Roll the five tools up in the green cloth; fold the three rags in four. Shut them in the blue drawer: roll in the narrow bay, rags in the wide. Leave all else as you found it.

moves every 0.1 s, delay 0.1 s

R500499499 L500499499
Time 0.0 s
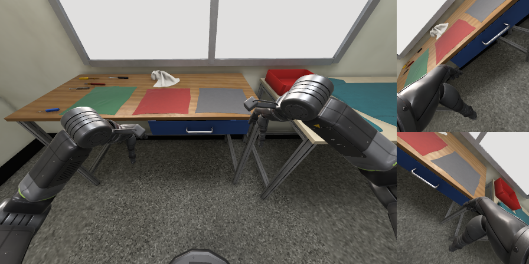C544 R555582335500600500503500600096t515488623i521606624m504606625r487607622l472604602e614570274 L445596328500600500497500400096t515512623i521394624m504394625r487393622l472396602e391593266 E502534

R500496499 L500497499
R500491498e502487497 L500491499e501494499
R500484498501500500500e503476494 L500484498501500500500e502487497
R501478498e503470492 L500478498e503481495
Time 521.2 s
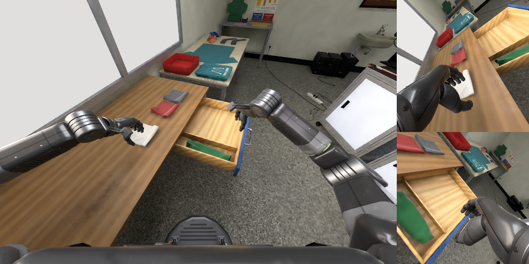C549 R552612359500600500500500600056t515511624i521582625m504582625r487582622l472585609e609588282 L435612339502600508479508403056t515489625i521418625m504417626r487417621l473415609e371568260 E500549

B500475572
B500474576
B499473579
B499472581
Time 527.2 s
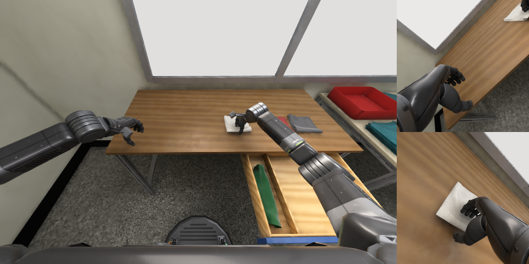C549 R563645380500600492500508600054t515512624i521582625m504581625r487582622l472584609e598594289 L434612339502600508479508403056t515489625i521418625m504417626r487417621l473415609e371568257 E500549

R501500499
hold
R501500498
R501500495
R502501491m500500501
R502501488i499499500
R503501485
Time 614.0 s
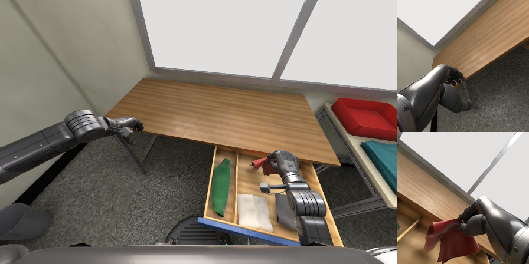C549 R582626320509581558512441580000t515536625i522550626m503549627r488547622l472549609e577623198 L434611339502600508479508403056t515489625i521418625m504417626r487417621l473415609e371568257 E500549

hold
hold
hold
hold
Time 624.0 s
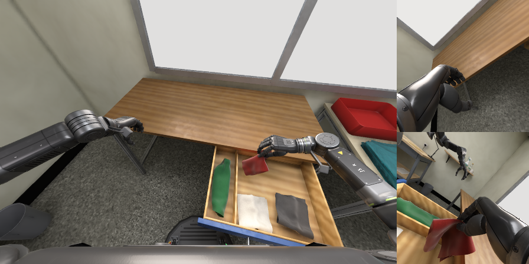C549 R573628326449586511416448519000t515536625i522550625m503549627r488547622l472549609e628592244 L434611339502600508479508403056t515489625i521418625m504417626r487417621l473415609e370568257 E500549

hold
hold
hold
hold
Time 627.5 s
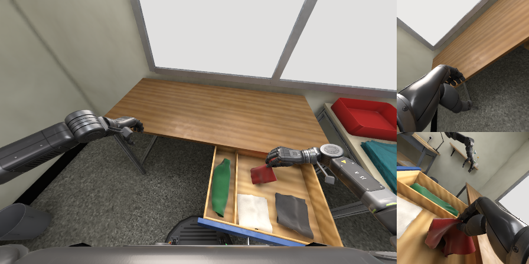C549 R588645321457590510412456520000t515536625i522550625m503549627r488547622l472549609e628593241 L434612339502600508479508403056t515489625i521418625m504417626r487417621l473415609e370568257 E500549

R511510495499500497500
R511510496499500497500
R511511496499500496500
R510511497500500496500
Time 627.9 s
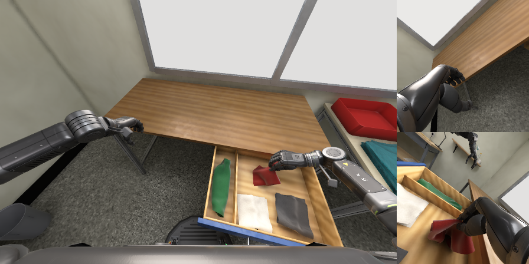C549 R593649319460591509411459520000t515536625i522550625m503549627r488547622l472549609e628592241 L434611339502600508479508403056t515489625i521418625m504417626r487417621l473415609e370568257 E500549

R510511498499500495500
R509512498499500495500
R509512498499500495500
R509512498499500496500
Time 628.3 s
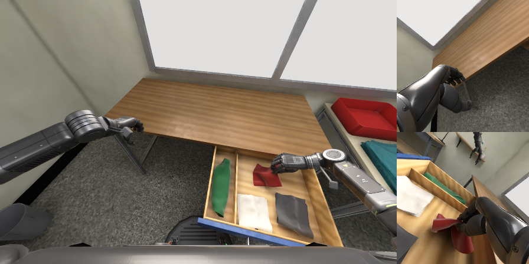C549 R598655317468594507408467521000t515536625i522550625m503549627r488547622l472549609e628592242 L434611339502600508479508403056t515489625i521418625m504417626r487417621l473415609e370568257 E500549

R510511499499500496500
R510512498499500495500
R509512498499500495500
R510511499499500495500
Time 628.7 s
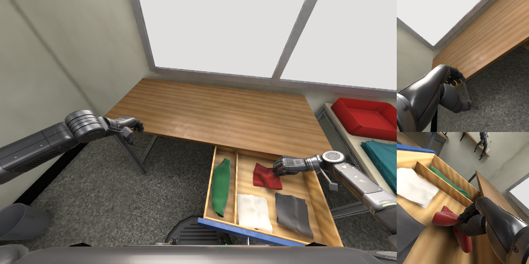C549 R602660317473596506406472521000t515536625i522550625m503549627r488547622l472549609e627593242 L434611339502600508479508403056t515489625i521418625m504417626r487417621l473415609e370568257 E500549

R510511500499500495500
R511511500499500494500
R511510499499500494500
R513509499499500495500
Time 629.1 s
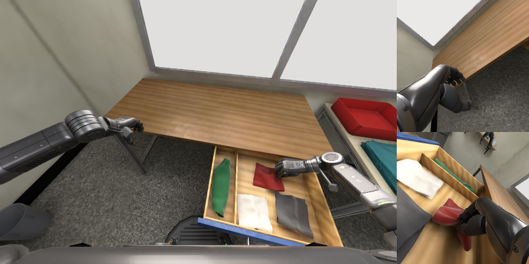C549 R607665317480598505404480522000t515536625i522550625m503549627r488547622l472549609e627593244 L434612339502600508479508403056t515489625i521418625m504417626r487417621l473415609e370568257 E500549

R514507499499500496500
R514505499499500497500
R513503499
R511502499500500498500
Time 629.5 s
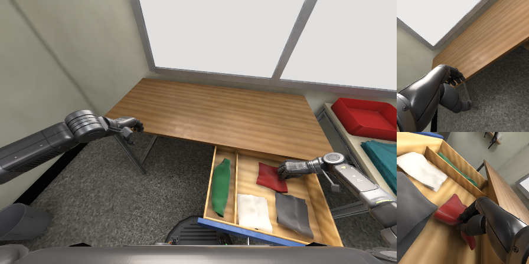C549 R613668316485599503404485522000t515536625i522550625m503549627r488547622l472549609e626593246 L434611339502600508479508403056t515489625i521418625m504417626r487417621l473415609e370568257 E500549

R508502499
R505501499
R502500499
hold
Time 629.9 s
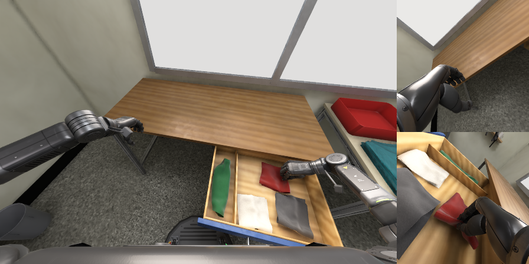C549 R616669316487599503403486522000t515536625i522550625m503549627r488547622l472549609e626593247 L434611339502600508479508403056t515489625i521418625m504417626r487417621l473415609e370568257 E500549

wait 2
Rt502523491i498489495m501494496r499502500l500502500
Rt501509496i499502500m501505499r499511501l498509501
Rt500493499i499515501m501514500r499520500l499520501
Rt500486499i500519500m501516499r500520500l500521500
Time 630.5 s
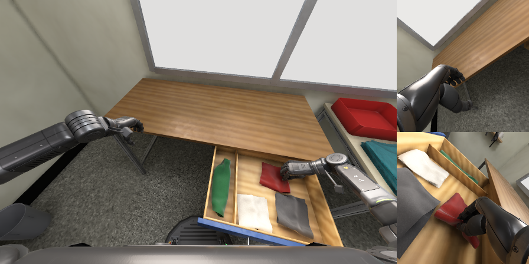C549 R616669316487599503403486522000t515537625i523551626m503551626r487550622l472552609e626593247 L434611339502600508479508403056t515489625i521418625m504417626r487417621l473415609e370568257 E500549

Rt500484500i498519500m500514499r501513499l502513499
Rt500491500i499509499m500510499l502506499
Rm500505500
Rr500501500
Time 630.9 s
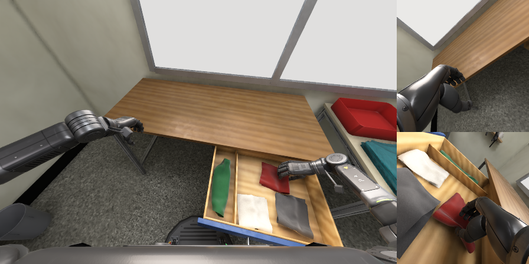C549 R616669316487599503403486522032t515523624i521571626m504570625r488570621l472572609e626593247 L434611339502600508479508403056t515489625i521418625m504417626r487417621l473415609e370568257 E500549

Rt500501500
hold
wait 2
R500499500499500498500
R502498500499500495500
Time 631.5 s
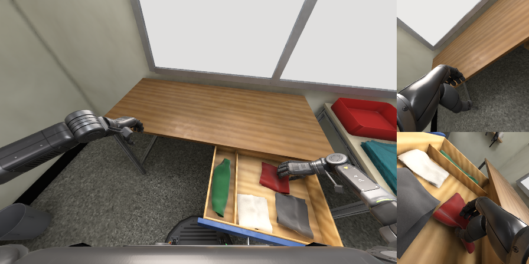C549 R616669315487599503403487522032t515523624i521571625m504571625r488571621l473572609e626593247 L434611339502600508479508403056t515489625i521418625m504417626r487417621l473415609e370568257 E500549

R503497500499499493500
R503497499498500492500
R502497499498500492500
R503497499498500492500e503496496
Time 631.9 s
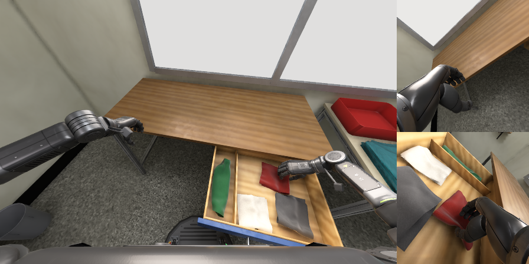C549 R618669315497600501402497522032t515523624i521571625m504571625r488571621l473573609e628591246 L434611339502600508479508403056t515489625i521418625m504417626r487417621l473415609e370568257 E500549

R503497499498500492500
R504496499498500492500
R505495499499500492500
R505495499499500492500
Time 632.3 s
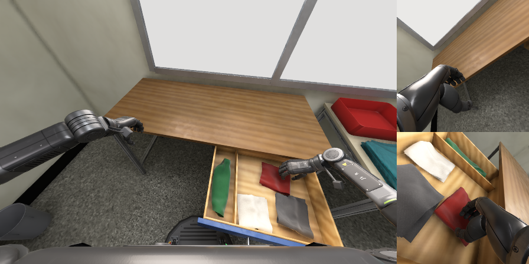C549 R620667315509600498403510522032t515524624i521571625m504571625r488571621l473573609e629588245 L434611339502600508479508403056t515489625i521418625m504417626r487417621l473415609e370568257 E500549

R504496498498500492500
R505495499498500492500
R504496499499500494500
hold
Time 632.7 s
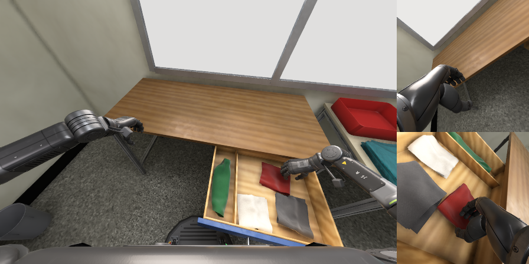C549 R623666314521598495405521521032t515524624i521571625m504571625r488571621l473573609e631585244 L434611339502600508479508403056t515489625i521418625m504417626r487417621l473415609e370568257 E500549

hold
hold
R499495500
R499490499
R500484499
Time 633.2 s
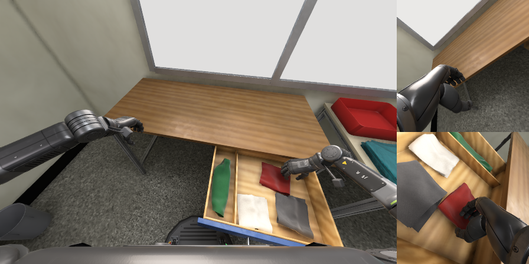C549 R623664314522597495405522521032t515524624i521571625m504571625r488571621l473573609e632583244 L434611339502600508479508403056t515489625i521418625m504417626r487417621l473415609e370568257 E500549

R500481498499500501500
R500479497500500502500
R499479497500501503500
R499479495501502504500
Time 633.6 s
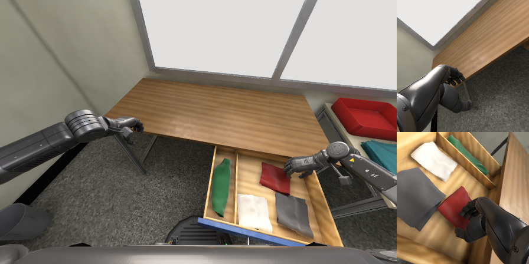C549 R623658313520598495405521521032t515524624i521571625m504571625r488571621l473573609e634579242 L434611339502600508479508403056t515489625i521418625m504417626r487417621l473415609e370568257 E500549

R499480493502503506500
R499480492502504507500
R499480492502505508500
R499481492502505508500
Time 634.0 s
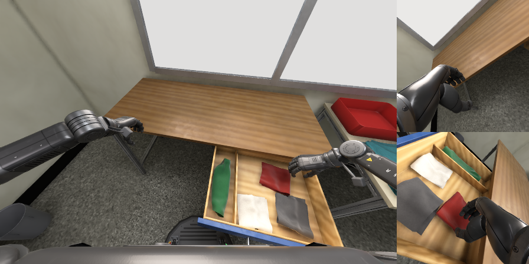C549 R622648310511599497404512527032t515524624i521571625m504571625r488571621l473573609e638568237 L434611339502600508479508403056t515489625i521418625m504417626r487417621l473415609e370568257 E500549

R498481493502504507500
R498484494501503506500
R498488496501502504500
R499494498
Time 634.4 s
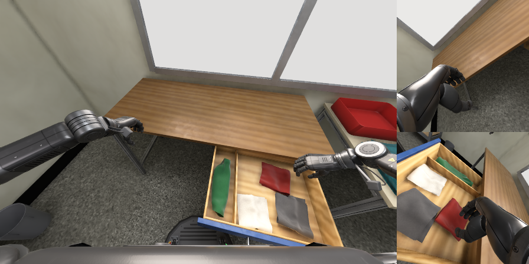C549 R621641307501600499405502532032t515524624i521571625m504571625r488571621l473573609e640556236 L434611339502600508479508403056t515489625i521418625m504417626r487417621l473415609e370568257 E500549

R500498499500501501500
hold
R500499500
R499499500t500502500i500498500m500498500r500498500l500498500
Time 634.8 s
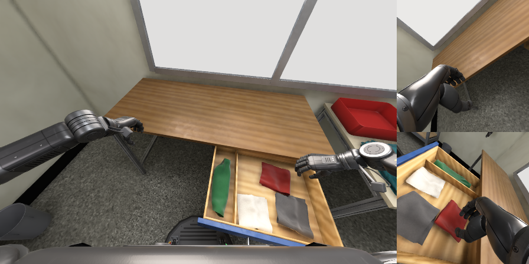C549 R621640307500600500406500533032t515524624i521571625m504571625r488571621l473573609e640555236 L434611339502600508479508403056t515489625i521418625m504417626r487417621l473415609e370568257 E500549

R497498498501501501500t500503500i500499500m500499500
R496498495502504502500t500510498i500495499m500497499
R495498491503506503500t500502500i500499500m500499500
R494498488503508503500t500507498i500496499m500497499
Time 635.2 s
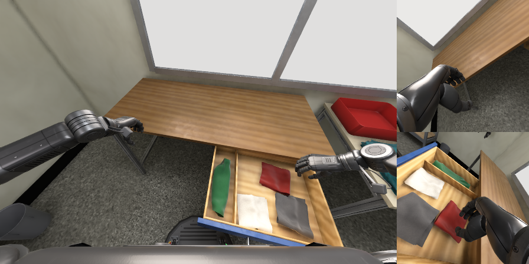C549 R620640306498600501407498536026t515527624i521569625m504569625r488569621l473571609e640550237 L434611339502600508479508403056t515489625i521418625m504417626r487417621l473415609e370568257 E500549

R493497484504511504500t500495501i500501500m500500501
R492496481506513505500
R492496479506514506500i500502501
R491497479506514506500
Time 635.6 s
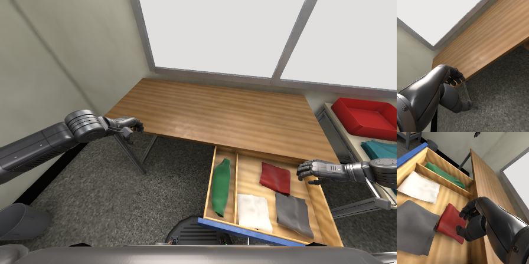C549 R618639300493599508413490549025t515528624i521567625m504568625r488569621l473571609e638536237 L434611339502600508479508403056t515489625i521418625m504417626r487417621l473415609e370568257 E500549

R491497479505514506500
R491497480505514506500
R490497480506514506500
R490498480506514506500
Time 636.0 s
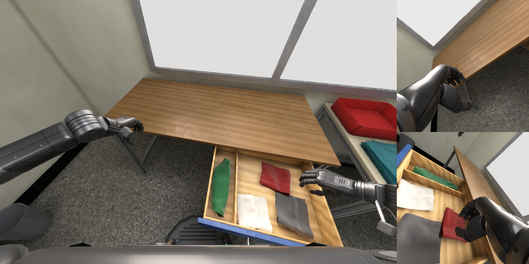C549 R614638291487597518427478565028t515525624i521568625m504568626r488569621l473571609e637531230 L434611339502600508479508403056t515489625i521418625m504417626r487417621l473415609e370568257 E500549

R490498480505514506500
R491497480505514506500
R491497480506513506500
R490498480506513506500
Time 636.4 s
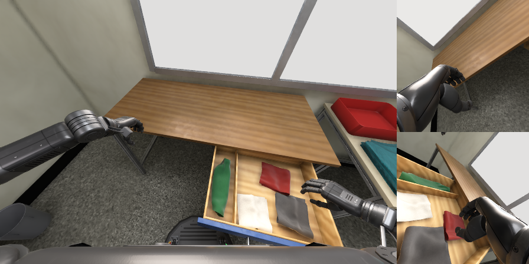C549 R610637283484594530444467576028t515525624i521568625m504568626r488569621l473571609e637530222 L434611339502600508479508403056t515489625i521418625m504417626r487417621l473415609e370568257 E500549

R489498481506514506500
R488498482506514505500
R483500478506513504500
R478501475506512503500
